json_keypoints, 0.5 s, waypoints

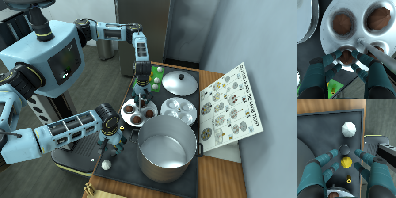R 426 -238 865, 0 0 -100, -100 0 0, 38, tips 19 -27 131, 19 27 131, -19 27 131, -19 -27 131. L 469 48 871, 0 0 -100, -76 -64 0, 22, tips 19 19 131, 19 -19 131, -19 -19 130, -19 19 131. Base. Camera 630 -539 1556, -14 66 -74, 96 27 5
{"right": {"points": [426.1, -237.6, 984.7, 454.6, -237.6, 864.6, 397.1, -237.8, 864.7], "thumb": [18.8, -27.0, 130.7], "index": [18.6, 26.7, 131.3], "middle": [-18.6, 26.9, 130.8], "ring": [-18.6, -26.6, 131.1]}, "left": {"points": [469.0, 47.1, 990.9, 453.1, 34.2, 870.8, 485.2, 61.2, 871.0], "thumb": [18.6, 19.0, 131.1], "index": [18.6, -19.1, 130.7], "middle": [-18.6, -19.4, 130.4], "ring": [-18.6, 19.4, 131.0]}, "base": [0.0, 0.0, 0.000]}

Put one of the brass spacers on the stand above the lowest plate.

{"right": {"points": [426.0, -237.6, 984.8, 454.7, -237.6, 864.7, 396.8, -237.7, 864.8], "thumb": [18.8, -27.5, 130.6], "index": [18.6, 26.6, 131.4], "middle": [-18.6, 27.4, 130.7], "ring": [-18.6, -26.9, 131.2]}, "left": {"points": [424.3, 145.0, 1012.2, 414.5, 102.4, 896.7, 464.7, 132.2, 896.2], "thumb": [18.7, 27.9, 131.2], "index": [18.6, -26.7, 130.8], "middle": [-18.6, -26.8, 130.4], "ring": [-18.6, 27.0, 131.1]}, "base": [-0.1, 0.1, 0.000]}
